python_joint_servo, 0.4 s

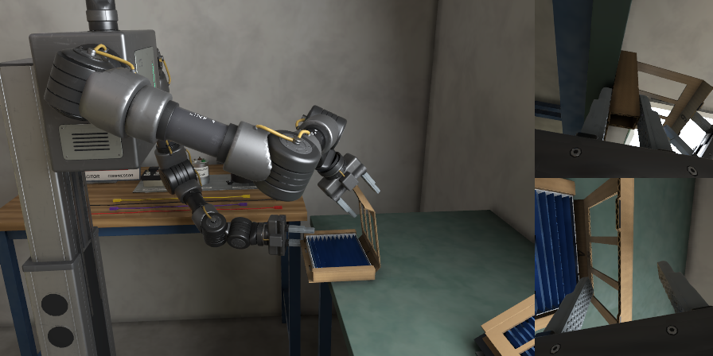R joints 66 11 -75 87 -61 -55 33, 643 -7 171, 64 18 -75, 72 20 66, 75. L joints 8 17 -63 76 48 7 -61, 529 122 14, 97 -24 1, -1 0 100, 29. Torso joints 843. Base. Camera 339 -1095 602, 5 95 -31, 100 -6 -2
right.servo_j([1.151, 0.198, -1.302, 1.513, -1.072, -0.961, 0.574])
right.gripper.move(0.075)
left.servo_j([0.136, 0.304, -1.098, 1.332, 0.831, 0.117, -1.069])
left.gripper.move(0.029)
torso.move(0.843)
base.move(0.000, 0.000, 0.000)

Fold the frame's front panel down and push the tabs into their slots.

right.servo_j([1.057, 0.193, -1.265, 1.606, -1.156, -1.036, 0.729])
right.gripper.move(0.064)
left.servo_j([0.137, 0.305, -1.096, 1.331, 0.827, 0.110, -1.066])
left.gripper.move(0.000)
base.move(0.000, 0.000, 0.001)
